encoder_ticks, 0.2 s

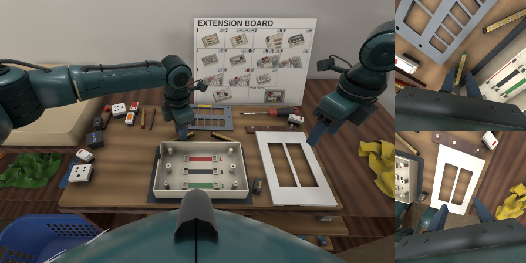R joints 88 67 -84 117 90 -94 20, 398 -294 162, 0 -1 -100, 49 -87 1, 60. L joints 82 17 -96 80 85 -81 -1, 498 49 55, -1 0 -100, -90 -44 1, 26. Torso joints 380. Base. Head 0 49. Camera 107 0 505, 66 0 -75, 0 -100 0
3045,2814,1089,3377,3077,980,2277,60,2984,2247,959,2954,3013,1123,2040,26,380,0,0,2048,2046,2603

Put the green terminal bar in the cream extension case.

3045,2814,1089,3377,3077,980,2277,60,2970,2245,953,2948,2998,1139,2039,26,380,0,0,2048,2044,2603
